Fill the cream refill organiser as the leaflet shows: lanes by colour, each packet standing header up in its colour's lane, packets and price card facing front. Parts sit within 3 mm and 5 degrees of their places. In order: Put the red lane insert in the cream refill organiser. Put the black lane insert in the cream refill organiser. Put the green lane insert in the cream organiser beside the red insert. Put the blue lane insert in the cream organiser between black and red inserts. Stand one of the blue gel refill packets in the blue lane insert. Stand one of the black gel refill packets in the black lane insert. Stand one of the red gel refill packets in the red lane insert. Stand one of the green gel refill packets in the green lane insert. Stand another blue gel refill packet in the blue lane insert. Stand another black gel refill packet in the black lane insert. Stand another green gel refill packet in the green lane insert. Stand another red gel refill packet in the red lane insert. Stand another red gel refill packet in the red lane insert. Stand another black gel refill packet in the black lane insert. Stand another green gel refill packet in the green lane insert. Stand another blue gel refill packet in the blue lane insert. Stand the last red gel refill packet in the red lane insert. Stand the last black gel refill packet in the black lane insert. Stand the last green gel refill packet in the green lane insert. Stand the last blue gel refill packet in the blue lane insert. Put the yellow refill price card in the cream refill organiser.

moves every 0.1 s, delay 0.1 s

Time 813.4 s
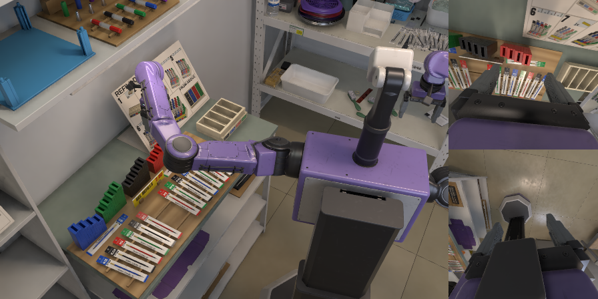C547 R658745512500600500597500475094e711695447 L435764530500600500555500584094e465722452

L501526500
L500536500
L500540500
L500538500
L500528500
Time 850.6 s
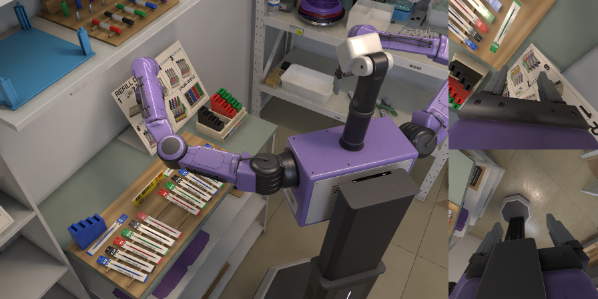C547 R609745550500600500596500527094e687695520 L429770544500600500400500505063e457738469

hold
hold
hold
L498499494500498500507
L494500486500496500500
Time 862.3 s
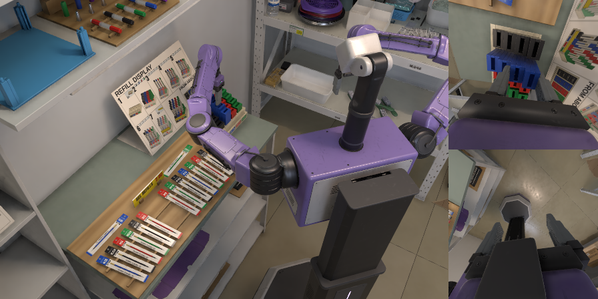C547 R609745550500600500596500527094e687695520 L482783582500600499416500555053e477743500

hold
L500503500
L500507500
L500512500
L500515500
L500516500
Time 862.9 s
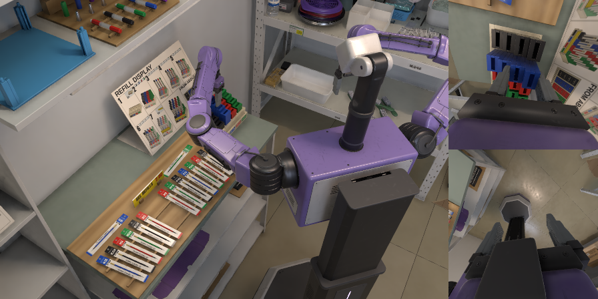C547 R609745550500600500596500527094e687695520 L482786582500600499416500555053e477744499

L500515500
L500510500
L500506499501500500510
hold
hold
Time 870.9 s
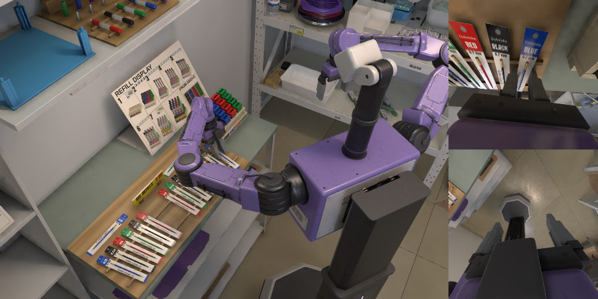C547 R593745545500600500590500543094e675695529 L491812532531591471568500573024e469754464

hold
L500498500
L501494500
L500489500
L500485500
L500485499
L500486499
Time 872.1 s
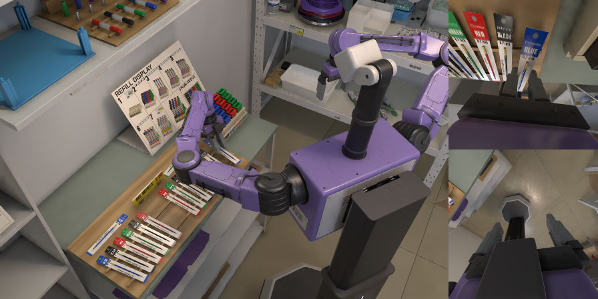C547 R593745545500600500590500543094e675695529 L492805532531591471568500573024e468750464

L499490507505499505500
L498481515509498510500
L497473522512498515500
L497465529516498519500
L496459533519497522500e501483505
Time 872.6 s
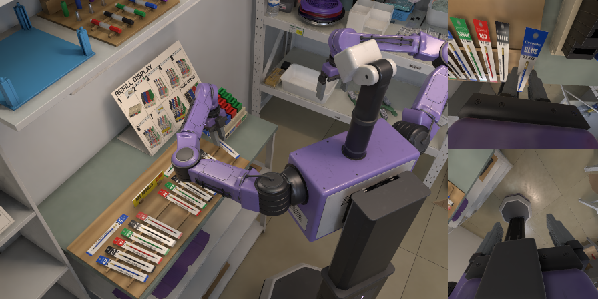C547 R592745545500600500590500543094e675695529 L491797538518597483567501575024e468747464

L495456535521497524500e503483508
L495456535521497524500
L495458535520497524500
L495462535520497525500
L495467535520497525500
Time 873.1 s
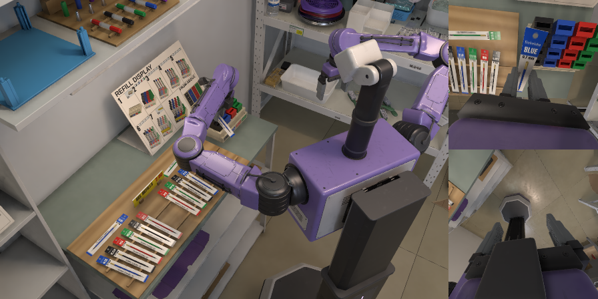C547 R593745544500600500590500543094e675695529 L488777554480597515562501578024e469738468

L496471535519497526500
L496474534519497526500
L495475534519497526500
L493477533519497525500
L491481532517497524500
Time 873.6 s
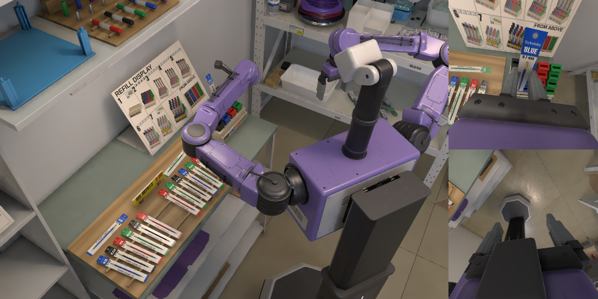C547 R593745545500600500590500543094e675695529 L486764571443572540558501581024e475732475

L487487529515497520500
L484494525512498516500
L484500517508499511500
L487503510504499507500
L491503505502500503500
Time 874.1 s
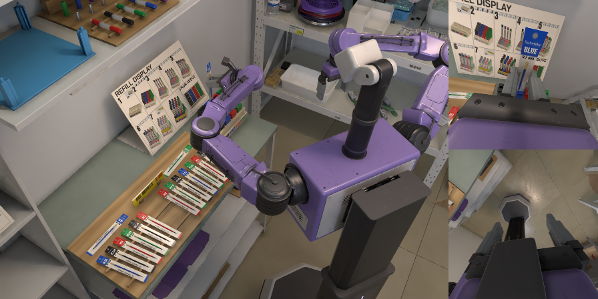C547 R593745545500600500590500543094e675695529 L480759583425544550555499583024e481731482

L496502502501500501500
L498501500
hold
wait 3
L500501500
L501502500
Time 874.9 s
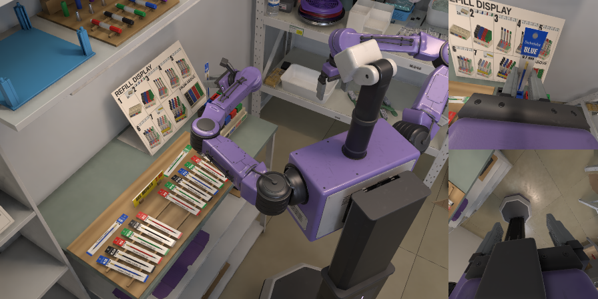C547 R593745545500600500590500543094e675695529 L478760583424542550555499584024e481732482

L501503500
L501505499
L501507499
L501507499
L501506500
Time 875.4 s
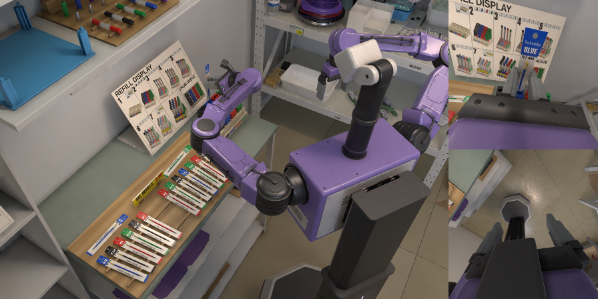C547 R593745545500600500590500543094e675695529 L479762583424542550555499584024e481733482

L501504500
Le499505499
L500501500
hold
hold
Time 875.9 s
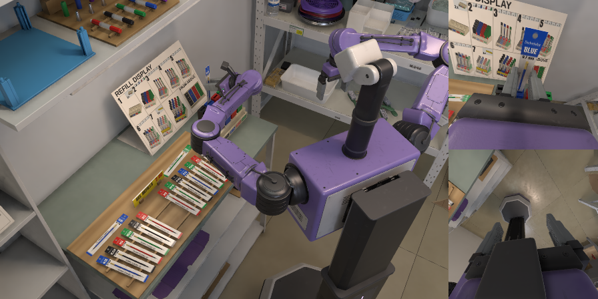C547 R593745545500600500590500543094e675695529 L479763583425543550555499584024e481735482

hold
L500502500
L500504500
L499510500
L499515500
L499521500
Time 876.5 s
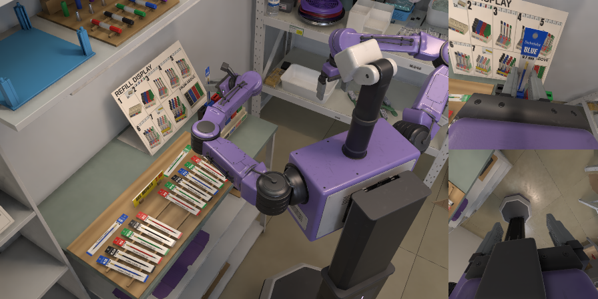C547 R593745545500600500590500543094e675695529 L479765583424542550555499584024e481736482

L500523500
L500522500
L500517500
L500512500
L501507499500500500510
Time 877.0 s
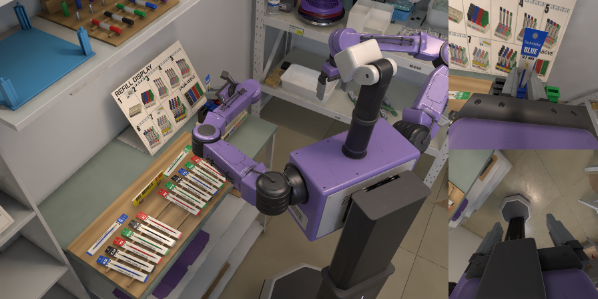C547 R593745545500600500590500543094e675695529 L479775584424542550555499584024e482740482

L501503500500500500508
hold
L500500500
hold
hold
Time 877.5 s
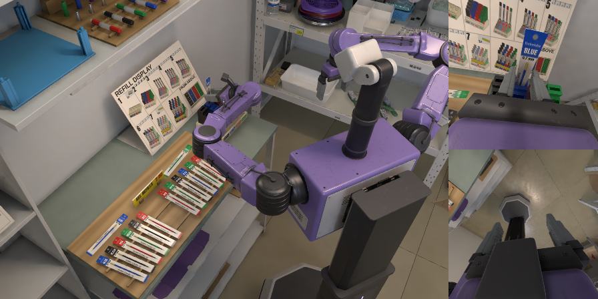C547 R593745545500600500590500543094e675695529 L479777583424542550555499584032e482741483

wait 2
L502499498
L506499496
L511498491499500499500
L514499487498500498500
L515501481496501494500
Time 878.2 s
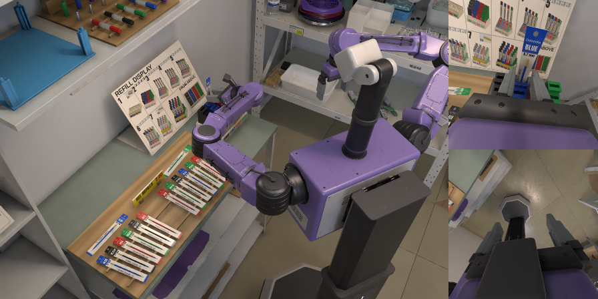C547 R593745545500600500590500543094e675695529 L482776581425543550555499584032e482741482

L513504477492501489500
L507508472488501484500
L503511469485502480500
L500513467483502477500
L499514466482503475500
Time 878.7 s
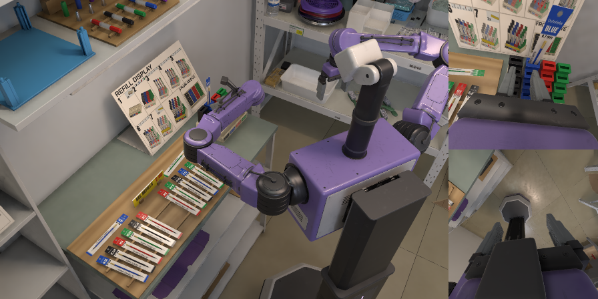C547 R593745545500600500590500543094e675695529 L486780569438566543557501582032e476739476

L499514465482503475500
L500514465482503475500
L501515464482502475500e488509481
L501517464481502475500e490512482
L500520463481502475500e491510483
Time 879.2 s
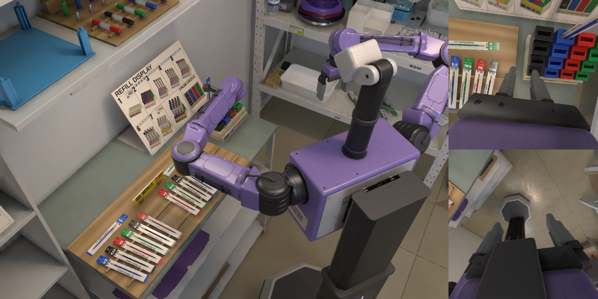C547 R593745544500600500590500543094e675695529 L486786553472594521561501579032e468741466

L500522462480503475500e492508483
L499523461480503476500e493508484
L500523461480503476500e495509487
L500524462481502477500e497511491
L500524465482502479500
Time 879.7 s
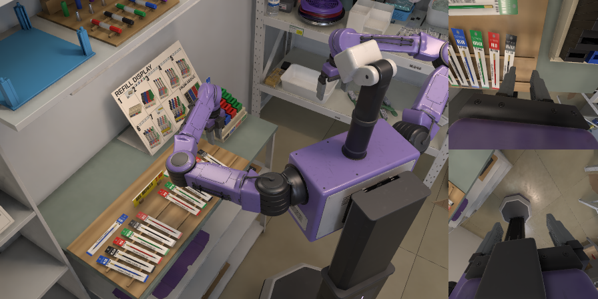C547 R593745545500600500590500543094e675695529 L486797535510599491565501576032e464745458

L500523472486502483500
L499520479489501487500
L499515488494500492500
L500511494497500496500
hold
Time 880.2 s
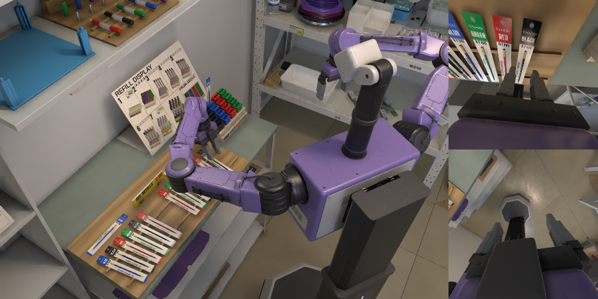C547 R592745545500600500590500543094e675695529 L486806524531591473566500575032e464750456

L500503499
hold
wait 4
L501500500
L500502500
L500505500
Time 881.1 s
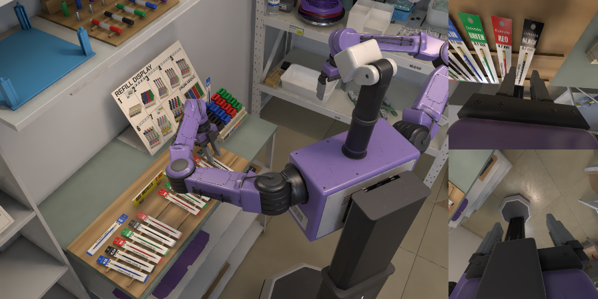C547 R593745545500600500590500543094e675695529 L486807524532591472567500575032e464750456

L500508500
L500509500
L500509500
L500508499
L500506499
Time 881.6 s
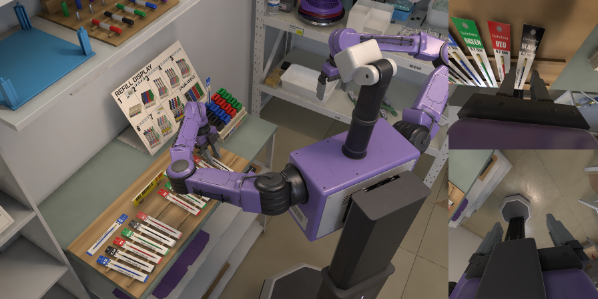C547 R593745545500600500590500543094e675695529 L486811524532591472567500575032e464752456

L500503500
hold
hold
L500500500499500500483
hold
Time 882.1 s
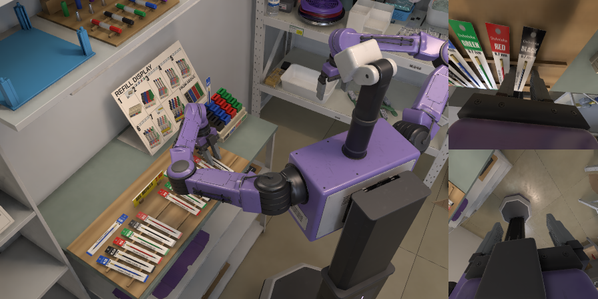C547 R593745545500600500590500543094e675695529 L486812524532591472567500575032e464752456

L500499500500500500500
hold
hold
L500496500
L500492500
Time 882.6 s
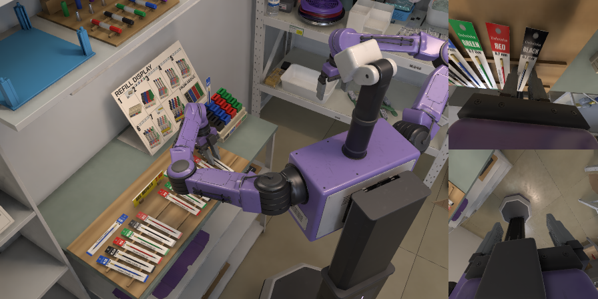C547 R593745545500600500590500543094e675695529 L486812524532591472567500575024e464752456

L500487500
L500484500
L500485500
L500488500
L500493499
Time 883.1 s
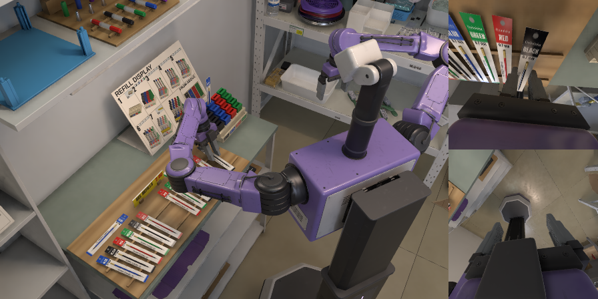C547 R593745545500600500590500543094e675695529 L486806524532591472567500575024e464750456

hold
L500499500
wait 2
L500496503502500503500
L499491507504499505500
L498481515509499510500
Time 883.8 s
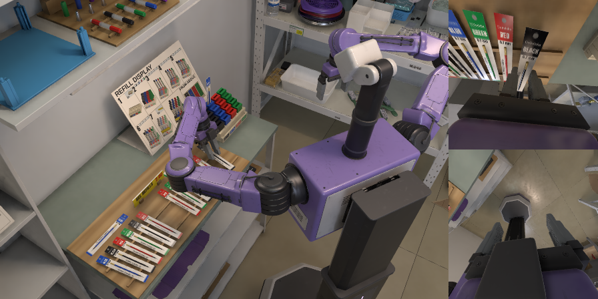C547 R593745545500600500590500543094e675695529 L486804524531591472567500575024e464749456

L497473521512498515500
L496465527516498520500
L496460531518497523500
L496456534520498524500
L495455534520498524500e504484510
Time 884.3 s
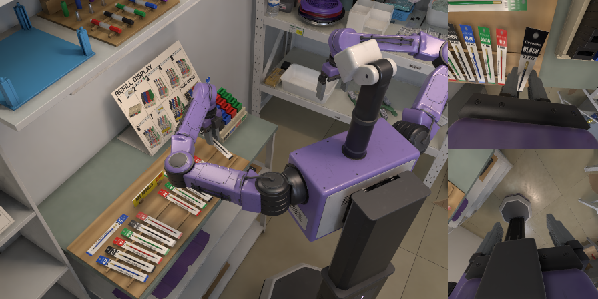C547 R593745545500600500590500543094e675695529 L484791534507599493564501577024e463743457

L494458534520498524500
L494462534520497525500
L495467534520497526500
L495471534519497526500
L495474533519497526500
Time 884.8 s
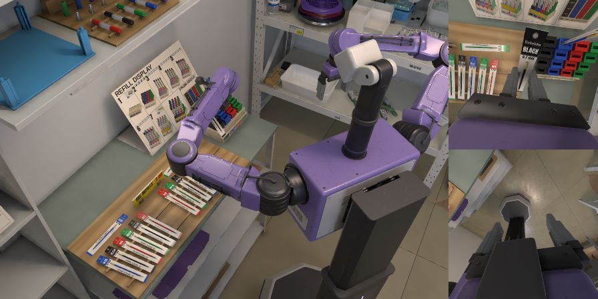C547 R593745545500600500590500543094e675695529 L482772551467591524560501580024e466735462

L495476533518498526500
L494478532518498525500
L491481531517498524500
L487487528515498520500
L483493524512499516500
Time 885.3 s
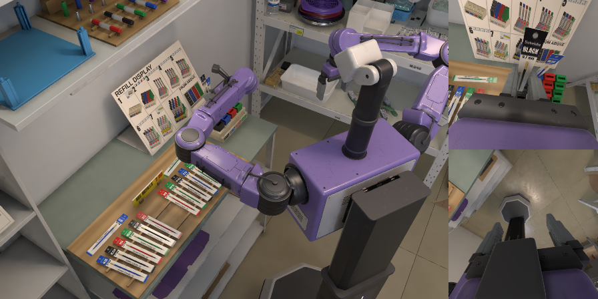C547 R593745545500600500590500543094e675695529 L479761566434561545556500583024e471730470

L484499517508499511500
L487503511505499506500
L492504505502499503500
L496503502
hold
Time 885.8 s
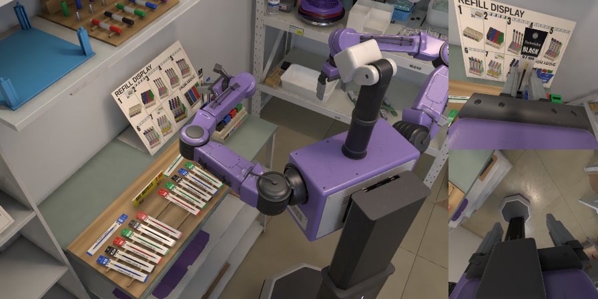C547 R592745545500600500590500543094e675695529 L473760574425543550555499584024e473732473

L499500500
hold
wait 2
L500501500
L500502499
L501504499
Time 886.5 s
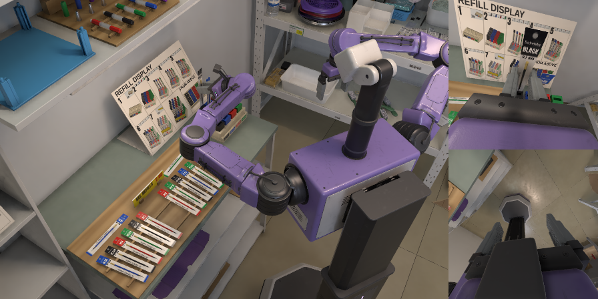C547 R593745545500600500590500543094e675695529 L472760574424543550555499584024e473732473

L501505499
L501506500
L500507500
L500506500
L500504499
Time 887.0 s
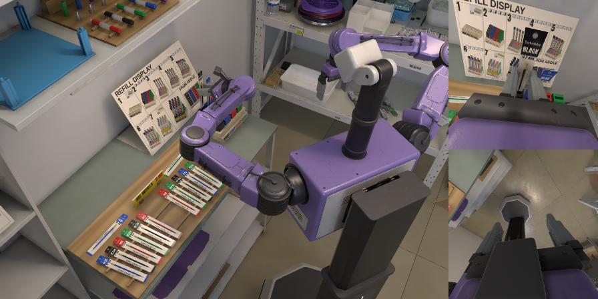C547 R593745545500600500590500543094e675695529 L473763574424543550555499584024e473733474

L500502499
hold
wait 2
L500502500
L500505501
L500510501
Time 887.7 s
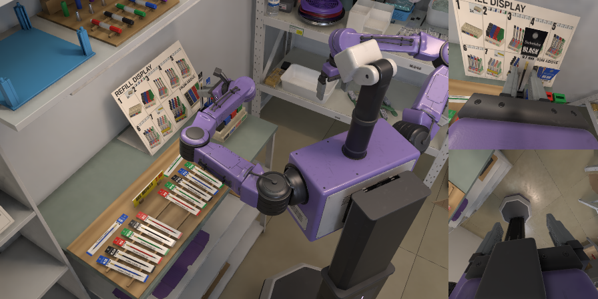C547 R593745545500600500590500543094e675695529 L473764574424543550555499584024e473734473

L499515500
L499520500
L499523500e500514499
L500522500
L501518500
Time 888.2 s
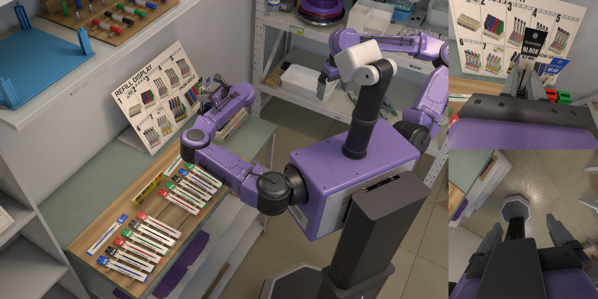C547 R593745545500600500590500543094e675695529 L472771574424543550555499584024e473737474

L501512500
L501507500500500500510
L500503500500500500508
hold
hold
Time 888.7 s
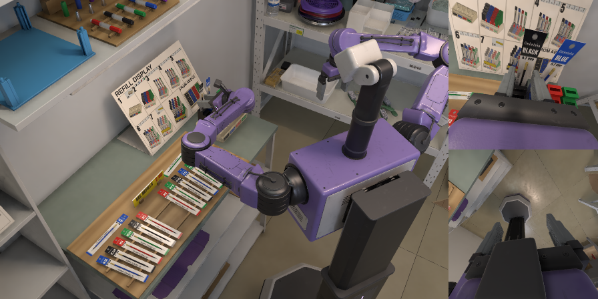C547 R593745545500600500590500543094e675695529 L472777574424543550555499584032e474741474

hold
hold
L503499498
L506499495
L511498491500501499500
L514499487498501498500
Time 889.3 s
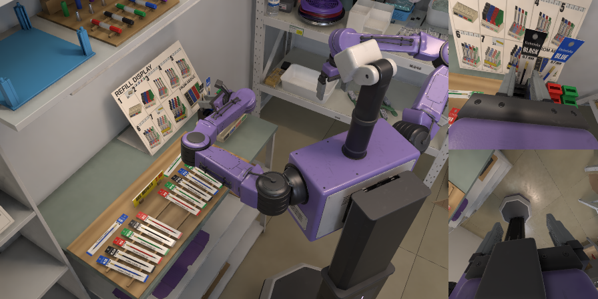C547 R593745545500600500590500543094e675695529 L474777573424543550555499584032e474740474

L515501482495501494500
L513504477492500489500
L508507473489501484500
L504511470486502480500
L501514468483502477500
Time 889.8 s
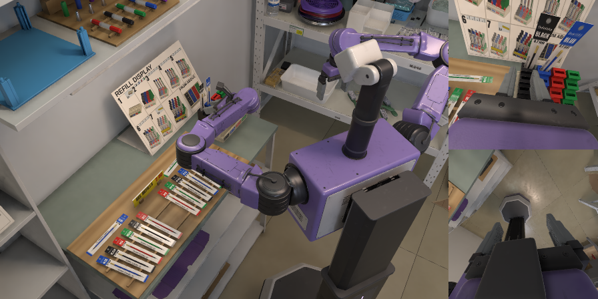C547 R593745545500600500590500543094e675695529 L480778563433559546556500583032e470738470

L500514467482502475500
L500514466482502475500
L500514465482502475500
L501515464481502475500e491507480
L501517464481502474500
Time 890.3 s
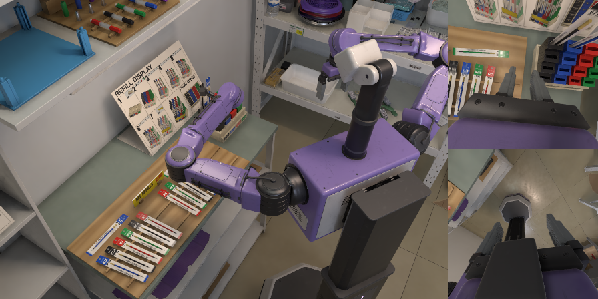C547 R593745545500600500590500543094e675695529 L480785547464590526560501580032e464740458

L501520464481502475500
L500522463481502475500
L500523462481502475500
L501523462481502476500
L501524464481502477500
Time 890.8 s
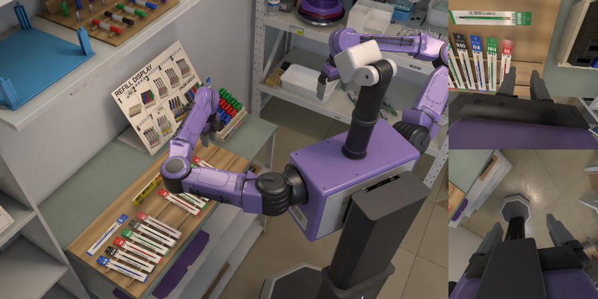C547 R593745545500600500590500543094e675695529 L480795530503600497563500578032e461743450

L501524467482502479500
L500522473486501483500
L500520480490501487500
L500516487494501492500
L500511494
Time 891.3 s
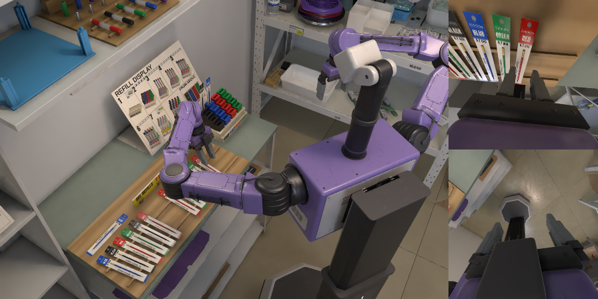C547 R592745545500600500590500543094e675695529 L480805517531592474565500576032e460747448

L500506498499500499500
hold
hold
L500500500
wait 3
L500501500
L500502500
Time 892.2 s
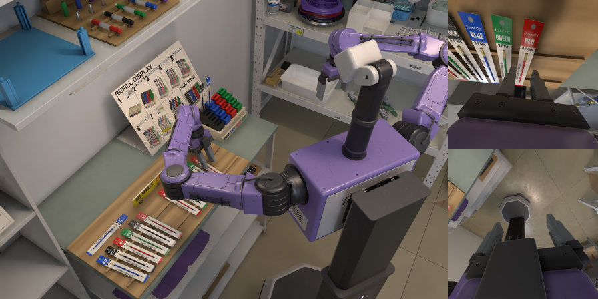C547 R593745545500600500590500543094e675695529 L480807516532591473565500576032e461748448

L500505500
L500507500
L500509499
L500509499
L500508500
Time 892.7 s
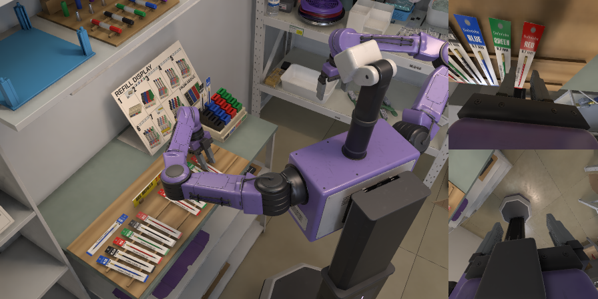C547 R593745545500600500590500543094e675695529 L480810516532591473565500576032e461749448

L500506500
hold
hold
hold
L500500500500500500483
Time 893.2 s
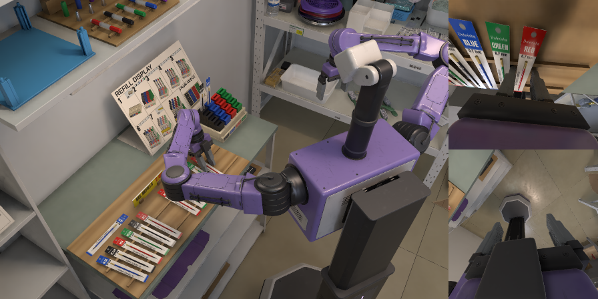C547 R593745545500600500590500543094e675695529 L480812516532591473565500576032e461750448

hold
hold
hold
L500498500
L500494500
L500489500
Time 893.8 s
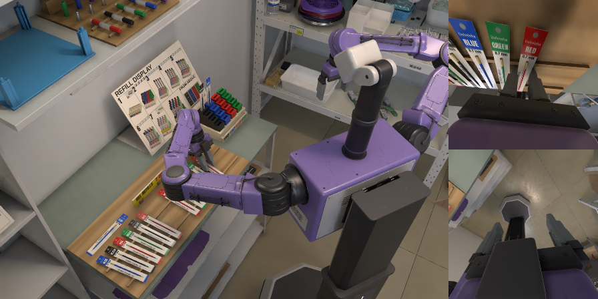C547 R593745545500600500590500543094e675695529 L480812516532591473565500576024e461750448

L500485500
L500484500
L500486500
L500490500
hold
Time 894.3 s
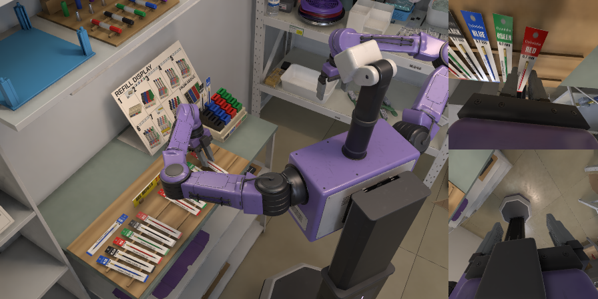C547 R593745545500600500590500543094e675695529 L480805516532591473565500576024e460747448

hold
hold
L501496505502500502500
L502491512504499505500e501499503
L504481523508499511500e502497507
L506474533512498516500
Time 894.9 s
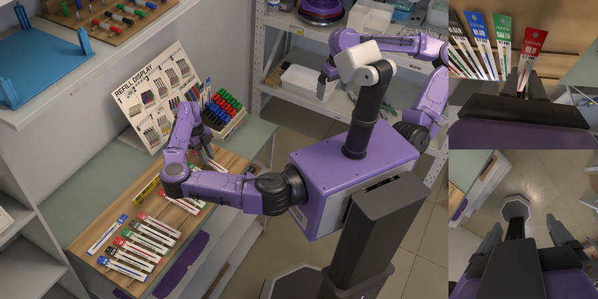C547 R592745545500600500590500543094e675695529 L480803518530592475565500576024e460746448

L507465543516498520500
L508460550518498523500
L508456553520498524500
L509456554520498525500
L508458554520498525500
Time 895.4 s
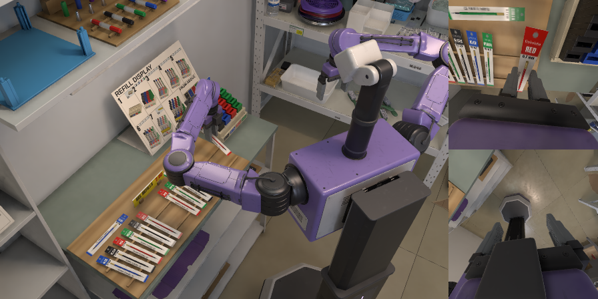C547 R593745545500600500590500543094e675695529 L483787538499600499562501578024e463740457

L508461554520498526500
L508466554520498526500
L509471554519498526500
L509474554519498526500
L508475554519498526500e532495534
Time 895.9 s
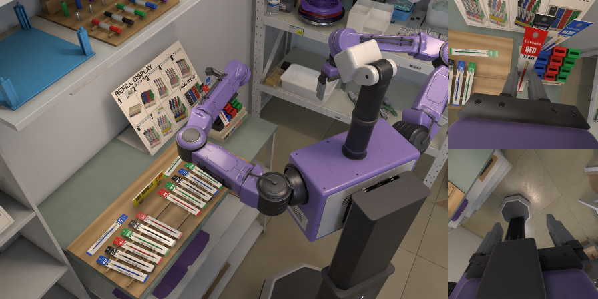C547 R593745545500600500590500543094e675695529 L487770563460587528559501581024e473731473

L505478552518498526500e534498532
L502481549517498525500
L496487542515499521500
L491492534513499517500
L487499522509500511500
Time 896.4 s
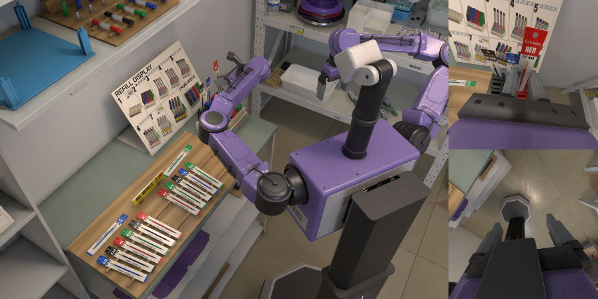C547 R593745545500600500590500543094e675695529 L489760587430554546555501583024e489729487

L488502513505500507500
L491503506
hold
L498501500
hold
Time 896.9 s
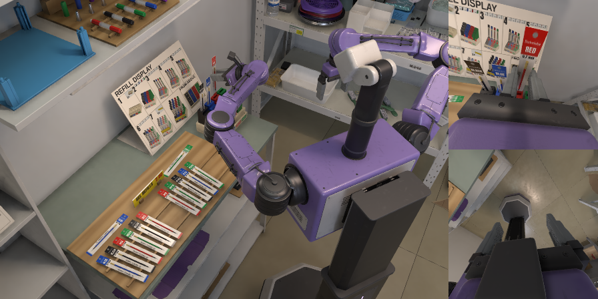C547 R592745545500600500590500543094e675695529 L485760593424542550555500583024e492732490

hold
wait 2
L500501500
hold
L501503499
L501505499
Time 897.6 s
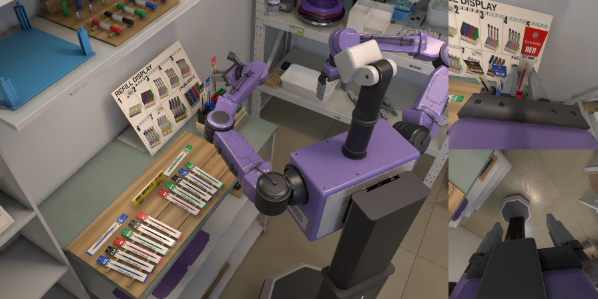C547 R593745545500600500590500543094e675695529 L485760593424542550555500584024e492732490

L501507499
L501507499
L501506499
L500505499
hold
